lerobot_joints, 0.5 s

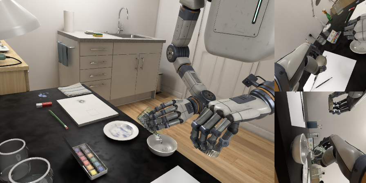R joints -12 20 -68 87 85 75 -116, 293 -76 87, 71 -52 -48, 71 56 43, 49, tips 17 14 124, 21 76 125, 3 80 126, -12 79 121, -28 72 109. L joints -2 61 -50 130 -12 -36 50, 335 115 157, 31 -8 -95, -77 56 -30, 41, tips 15 -17 125, 21 -72 125, 4 -75 126, -12 -67 122, -28 -69 109. Torso joints 681. Camera 703 270 401, -63 -69 -36, -76 64 11
{"right_j1.pos": -12.4, "right_j2.pos": 19.5, "right_j3.pos": -68.1, "right_j4.pos": 87.2, "right_j5.pos": 85.4, "right_j6.pos": 74.6, "right_j7.pos": -116.0, "right_grip.pos": 51, "right_thumb_x.pos": 16.6, "right_thumb_y.pos": 14.2, "right_thumb_z.pos": 124.4, "right_index_x.pos": 20.5, "right_index_y.pos": 76.2, "right_index_z.pos": 125.4, "right_middle_x.pos": 3.4, "right_middle_y.pos": 80.2, "right_middle_z.pos": 125.9, "right_ring_x.pos": -12.3, "right_ring_y.pos": 78.7, "right_ring_z.pos": 121.2, "right_little_x.pos": -27.9, "right_little_y.pos": 71.9, "right_little_z.pos": 109.4, "left_j1.pos": -1.9, "left_j2.pos": 60.6, "left_j3.pos": -49.9, "left_j4.pos": 129.8, "left_j5.pos": -11.7, "left_j6.pos": -36.1, "left_j7.pos": 49.7, "left_grip.pos": 43, "left_thumb_x.pos": 15.3, "left_thumb_y.pos": -17.3, "left_thumb_z.pos": 124.5, "left_index_x.pos": 20.8, "left_index_y.pos": -72.2, "left_index_z.pos": 125.4, "left_middle_x.pos": 3.8, "left_middle_y.pos": -74.6, "left_middle_z.pos": 125.9, "left_ring_x.pos": -12.4, "left_ring_y.pos": -67.0, "left_ring_z.pos": 121.7, "left_little_x.pos": -28.0, "left_little_y.pos": -68.5, "left_little_z.pos": 109.3, "t1.pos": 680.7}

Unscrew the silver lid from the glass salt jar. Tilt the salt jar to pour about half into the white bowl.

{"right_j1.pos": -12.3, "right_j2.pos": 18.7, "right_j3.pos": -68.2, "right_j4.pos": 86.0, "right_j5.pos": 84.5, "right_j6.pos": 75.2, "right_j7.pos": -116.7, "right_grip.pos": 36, "right_thumb_x.pos": 18.6, "right_thumb_y.pos": 56.3, "right_thumb_z.pos": 111.3, "right_index_x.pos": 19.9, "right_index_y.pos": 53.4, "right_index_z.pos": 120.1, "right_middle_x.pos": 4.2, "right_middle_y.pos": 65.0, "right_middle_z.pos": 122.6, "right_ring_x.pos": -11.9, "right_ring_y.pos": 75.0, "right_ring_z.pos": 120.6, "right_little_x.pos": -27.8, "right_little_y.pos": 71.7, "right_little_z.pos": 109.4, "left_j1.pos": -1.9, "left_j2.pos": 60.6, "left_j3.pos": -49.8, "left_j4.pos": 129.8, "left_j5.pos": -11.7, "left_j6.pos": -36.0, "left_j7.pos": 49.7, "left_grip.pos": 27, "left_thumb_x.pos": 17.4, "left_thumb_y.pos": -56.4, "left_thumb_z.pos": 112.3, "left_index_x.pos": 20.5, "left_index_y.pos": -50.9, "left_index_z.pos": 119.4, "left_middle_x.pos": 4.0, "left_middle_y.pos": -59.6, "left_middle_z.pos": 121.4, "left_ring_x.pos": -11.8, "left_ring_y.pos": -63.1, "left_ring_z.pos": 120.7, "left_little_x.pos": -27.9, "left_little_y.pos": -68.4, "left_little_z.pos": 109.2, "t1.pos": 680.7}
